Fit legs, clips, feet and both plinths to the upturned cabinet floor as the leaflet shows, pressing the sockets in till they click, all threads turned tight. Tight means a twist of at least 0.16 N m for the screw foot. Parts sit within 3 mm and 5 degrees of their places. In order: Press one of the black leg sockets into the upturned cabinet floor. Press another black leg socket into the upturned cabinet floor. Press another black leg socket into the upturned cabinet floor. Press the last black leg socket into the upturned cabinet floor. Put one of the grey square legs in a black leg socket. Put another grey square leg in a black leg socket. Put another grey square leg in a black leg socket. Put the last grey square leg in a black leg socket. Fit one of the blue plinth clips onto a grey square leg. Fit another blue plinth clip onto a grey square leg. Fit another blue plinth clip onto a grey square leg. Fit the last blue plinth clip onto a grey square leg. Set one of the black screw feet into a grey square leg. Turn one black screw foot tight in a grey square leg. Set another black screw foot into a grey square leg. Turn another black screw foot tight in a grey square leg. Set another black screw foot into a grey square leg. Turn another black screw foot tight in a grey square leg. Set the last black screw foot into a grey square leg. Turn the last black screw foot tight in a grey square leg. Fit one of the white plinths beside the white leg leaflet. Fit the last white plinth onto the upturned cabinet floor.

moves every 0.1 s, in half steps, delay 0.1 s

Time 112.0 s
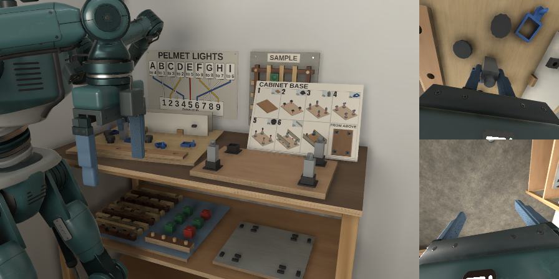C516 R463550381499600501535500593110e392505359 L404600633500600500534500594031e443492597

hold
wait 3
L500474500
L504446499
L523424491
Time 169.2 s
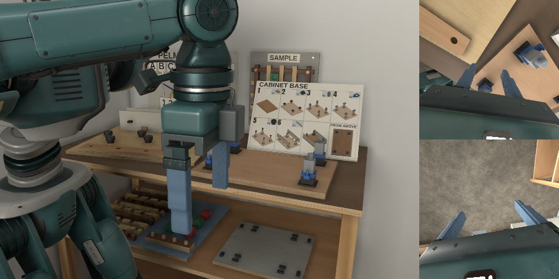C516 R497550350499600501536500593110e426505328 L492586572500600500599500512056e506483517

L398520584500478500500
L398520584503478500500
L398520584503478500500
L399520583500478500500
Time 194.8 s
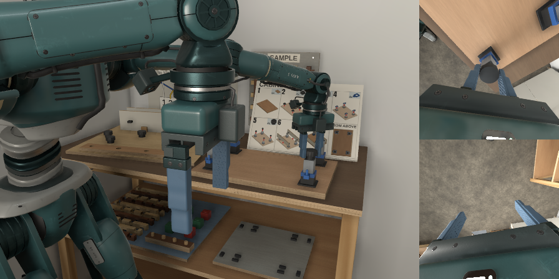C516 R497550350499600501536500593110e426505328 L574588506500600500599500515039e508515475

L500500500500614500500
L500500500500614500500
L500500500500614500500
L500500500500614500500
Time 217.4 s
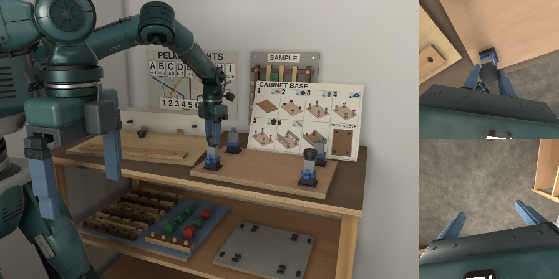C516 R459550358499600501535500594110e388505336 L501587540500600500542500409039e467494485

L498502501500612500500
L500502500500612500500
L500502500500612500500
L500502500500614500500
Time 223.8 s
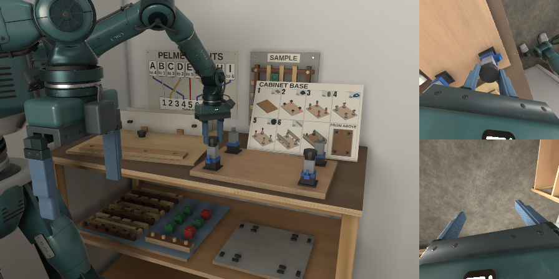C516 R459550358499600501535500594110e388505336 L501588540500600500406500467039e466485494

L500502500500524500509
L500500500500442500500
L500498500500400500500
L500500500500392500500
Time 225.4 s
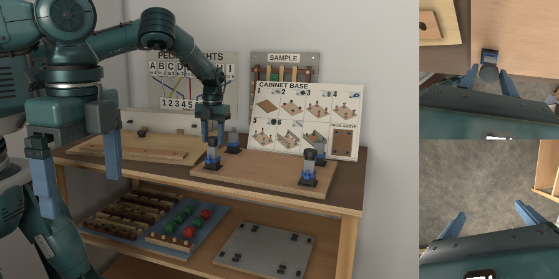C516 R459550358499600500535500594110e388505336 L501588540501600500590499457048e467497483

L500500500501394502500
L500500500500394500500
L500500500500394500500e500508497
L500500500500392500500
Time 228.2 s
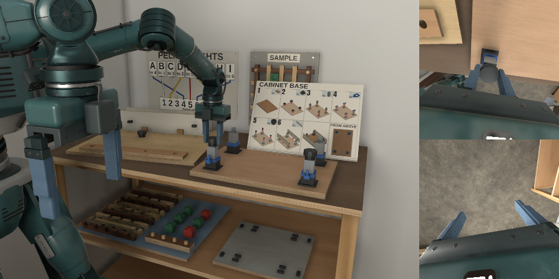C516 R459550358499600501535500594110e388505336 L501588540500600500582500442038e467497483

L500500500500600500500
L500500500500592500500
L500500500498588501500e499480516
L500500500498584501500
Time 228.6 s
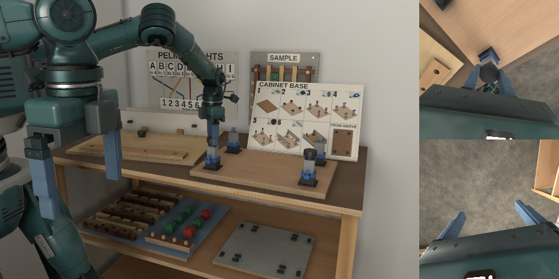C516 R459551358499600501535500594110e388505336 L501588540500600500522500402038e467495485

L499500498500584500500
L499500498500586500500
L500500500500586500500
L500500500500500500500
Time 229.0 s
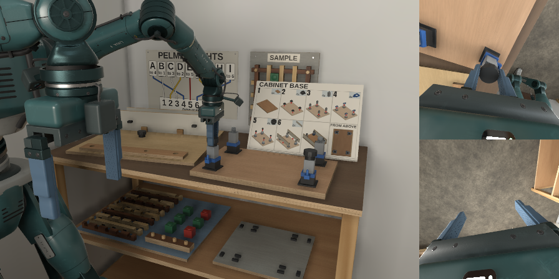C516 R459550358499600501535500594110e388505336 L501588540500600501462501408038e467491488

hold
hold
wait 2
L500500500500498500500
L500500500500492500500
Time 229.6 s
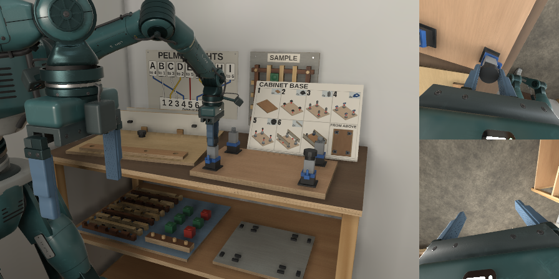C516 R459550358499600501535500594110e388505336 L501588540500600501469501405038e467491488

L500500500500486500500
hold
hold
hold
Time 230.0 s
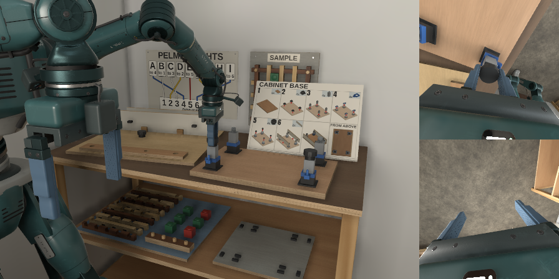C516 R459550358499600501535500594110e388505336 L501588540500600501475501403038e467491487

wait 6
L498500501
hold
hold
L498500501500498500514
hold
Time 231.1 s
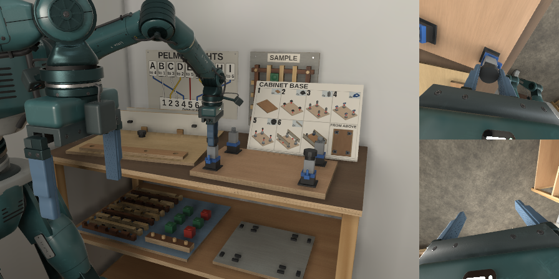C516 R459550358499600501535500594110e388505336 L501588540500600501475501403038e467491487

L500498500
hold
hold
hold
L500474500
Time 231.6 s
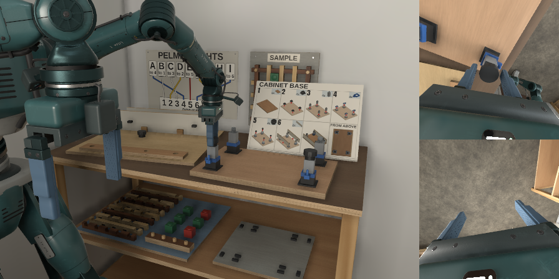C516 R459550358499600501535500594110e388505336 L501588540500600501476501403052e467491487

L497448502500500500504
L486432518500492500500
L473434534500478500500
L462460550500458500500
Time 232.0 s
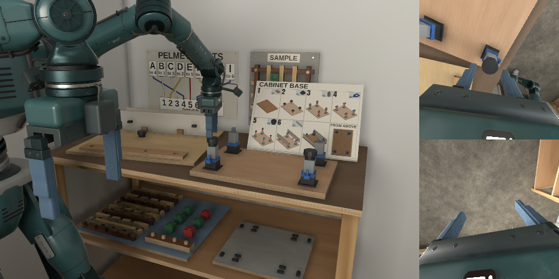C516 R459551358499600501535500594110e388505336 L500579541501600501478501403056e464486487

L455490557500442500500
L453508561500432500500
L453512561500430500500
L454514560500432500500
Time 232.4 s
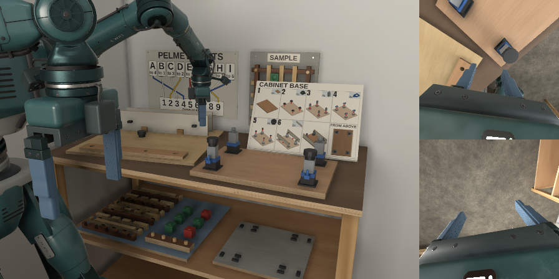C516 R459550358499600501535500594110e388506336 L491574553501600501517501401056e465484491

L453516561500432500500
L454516560500432500500
L453516561501432502500
L454516560501432502500
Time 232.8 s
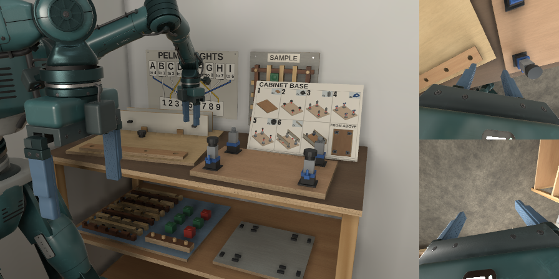C516 R459550358499600501535500594110e388505336 L481578566500600500563500422056e469488500

L454516560500432500500
L454516560500432500500e508514559
L454516560500432500500
L454516560500432500500
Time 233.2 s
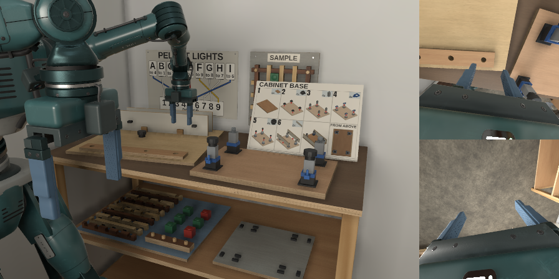C516 R459551358499600501535500594110e388506336 L471581579500600500593500463056e471492512

L453516561502434499500
L449518566503438500500
L445520571500448500500
L436522583500470500500
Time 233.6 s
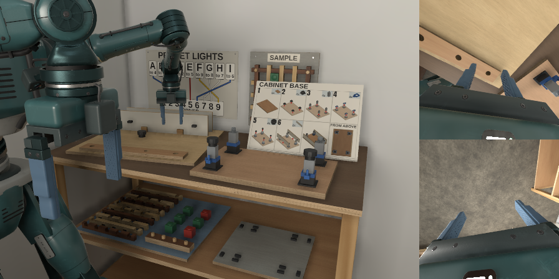C516 R459550358499600501535500594110e388506336 L461585592500600500599500511056e472497525

L427526594500490500500
L422528601
L421528602
L422526601
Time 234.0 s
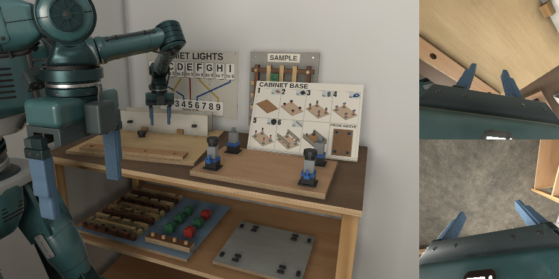C516 R459550358499600501535500594110e388506336 L446590611500600500597500525056e467503547

L424526599
L429526593
L434524587
L451516565
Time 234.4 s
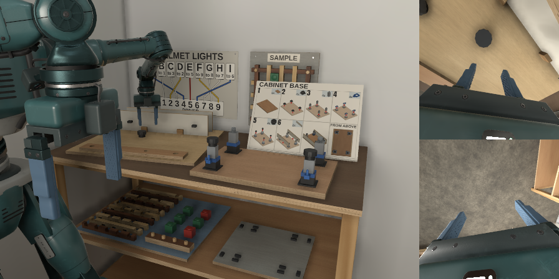C516 R459550358499600501535500594110e388506336 L430596632500600499597500524056e453511568

L470510541
L488504518
L499502506
hold
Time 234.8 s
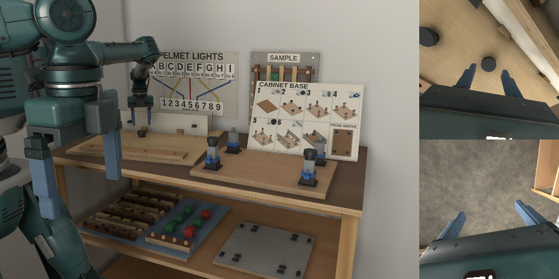C516 R459550358499600501535500594110e388506336 L422598642500600500597500524056e443514576

hold
L500500500
hold
hold
L499524498
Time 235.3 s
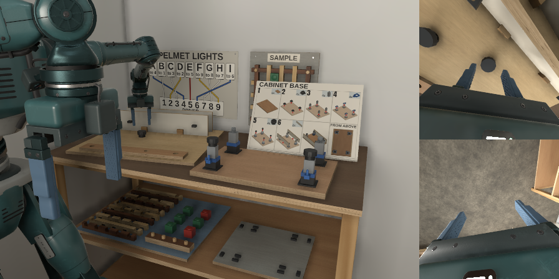C516 R459550358499600501535500594110e388506336 L423598642500600500597500524056e443514576

L498548497
L496552498
L497542500
L500524500
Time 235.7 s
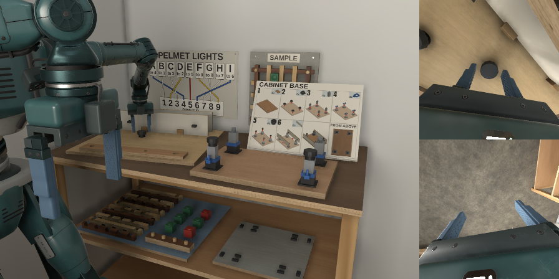C516 R459550358499600501535500594110e388506336 L422607642500600500597500524056e440516578

hold
hold
L501498502502500499474
hold
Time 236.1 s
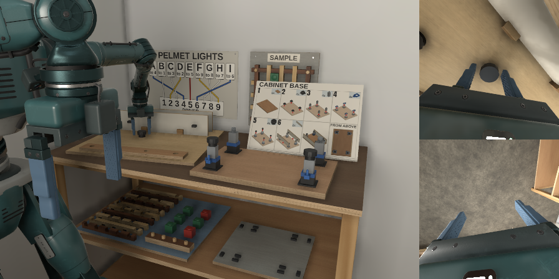C516 R459550358499600501535500594110e388506336 L422609642500600500597500524056e439516579

L500500500500500500500
hold
hold
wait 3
L515484489500498500500
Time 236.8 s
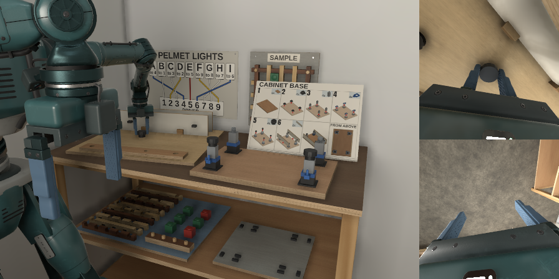C516 R459550358499600501535500594110e388506336 L422609642500600500597500524039e439516579

L532466477500494500500
L564458459500478500500
L585460444498460501500
L601464435498448501500
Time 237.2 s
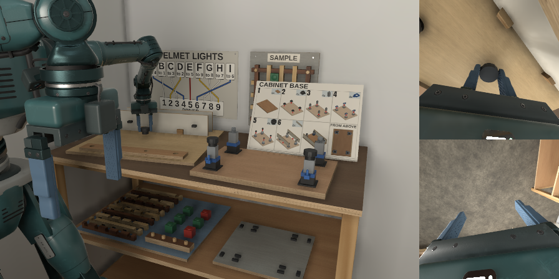C516 R459550358499600500535500594110e388506336 L429603637500600501595499531039e447513573

L605466430500442500500
L606468428500440500500
L606468428498440501500
L607470430498438501500
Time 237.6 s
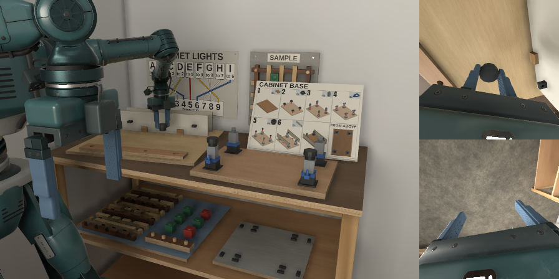C516 R459550358499600500535500594110e388506336 L451596623500600501575499567039e462508556

L606470431500438500500
L606470428499440498500
L606470428499440498500
L607470430500438500500
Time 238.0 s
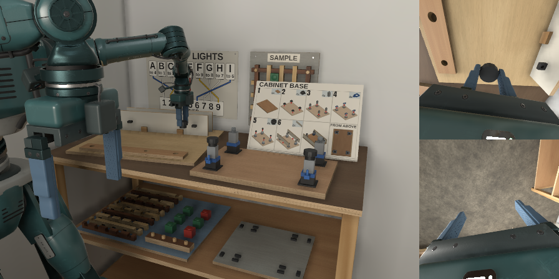C516 R459550358499600500535500594110e388506336 L474589607500600500538500592039e471506538

L607468430500438500500
L605468430500440500500
L605470430500440500500
L602476433500444500500
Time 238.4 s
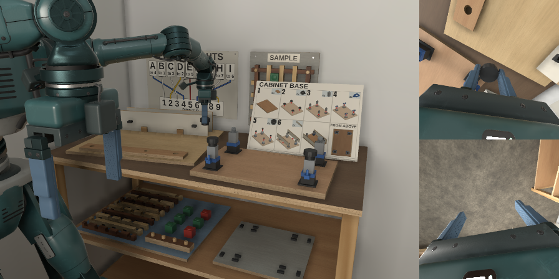C516 R459550358499600500535500594110e388506336 L497582592499600500494500600039e474506524

L598482437499452498500
L575494451499470498500
L550504467499486498500
L525506484
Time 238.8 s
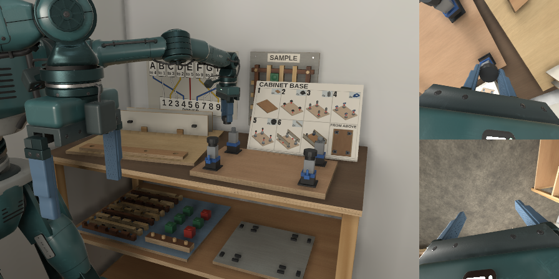C516 R459551358499600501535500594110e388506336 L516578579499600500462500593039e475509518

L508502494
hold
hold
B503500500
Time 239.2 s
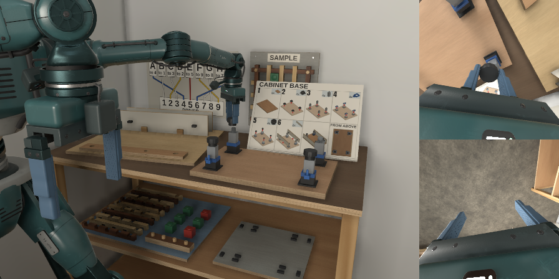C516 R459550358499600501535500594110e388506336 L520579577500600499460501592039e475510518

B510501500
B521501500
B533502500
L503502500501500502500 B543502500
